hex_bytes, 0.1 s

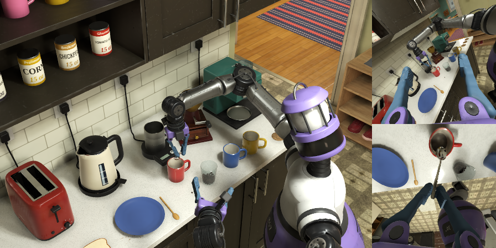R -45 1273 1432, 9 99 -10, 94 -5 33, 7. L 66 1091 1060, 10 7 99, 95 29 -12, 100. Camera 1488, -1 62 78, 100 2 0

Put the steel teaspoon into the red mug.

8227F884480C7E17FBFFF800800800800800800000
